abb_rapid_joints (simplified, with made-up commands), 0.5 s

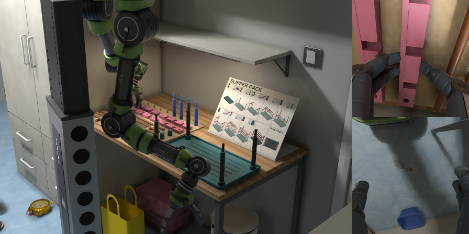R joints 53 -20 97 -31 -102 -52, 153 -406 -21, 0 0 -100, 100 0 0, 126, tips 0 -75 146, 12 74 147, -12 74 147. L joints 49 30 46 -20 -105 -35, 387 621 27, 8 2 -100, -96 -26 -9, 24, tips 0 21 144, 12 -21 146, -12 -21 146. Torso joints 739. Base. Camera -502 -1652 1007, 42 82 -39, 89 -45 0
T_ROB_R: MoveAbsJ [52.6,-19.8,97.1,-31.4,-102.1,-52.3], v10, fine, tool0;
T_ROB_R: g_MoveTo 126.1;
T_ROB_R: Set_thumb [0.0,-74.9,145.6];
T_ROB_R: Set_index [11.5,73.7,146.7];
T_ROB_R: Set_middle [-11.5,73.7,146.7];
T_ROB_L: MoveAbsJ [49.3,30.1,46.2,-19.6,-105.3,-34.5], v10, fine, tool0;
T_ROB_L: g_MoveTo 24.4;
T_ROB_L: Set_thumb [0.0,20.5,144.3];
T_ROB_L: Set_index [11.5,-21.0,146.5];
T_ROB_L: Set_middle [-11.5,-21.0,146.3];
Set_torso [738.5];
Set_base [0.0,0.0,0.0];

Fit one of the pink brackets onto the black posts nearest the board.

T_ROB_R: Set_index [11.5,73.6,146.8];
T_ROB_R: Set_middle [-11.5,73.6,146.8];
T_ROB_L: MoveAbsJ [50.8,20.8,66.6,-14.1,-108.7,-35.3], v200, fine, tool0;
T_ROB_L: g_MoveTo 9.7;
T_ROB_L: Set_thumb [0.0,3.5,137.5];
T_ROB_L: Set_index [11.5,-6.6,142.0];
T_ROB_L: Set_middle [-11.5,-6.6,141.8];
